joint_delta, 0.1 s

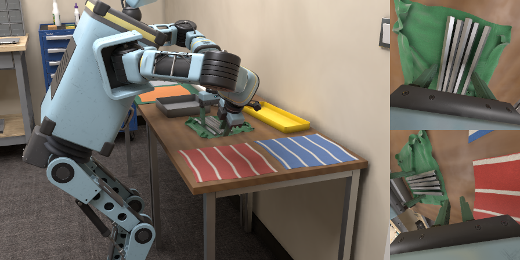R joints 129 60 -122 122 -73 43 -138, 405 -180 832, -5 53 -85, 7 -84 -53, 23. L joints 122 12 -109 102 -91 71 5, 430 2 807, 0 0 -100, -100 -8 0, 81. Torso joints 379. Base. Camera -146 -1612 1381, 28 90 -34, 95 -30 -1

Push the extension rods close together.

L502501500504496499508499
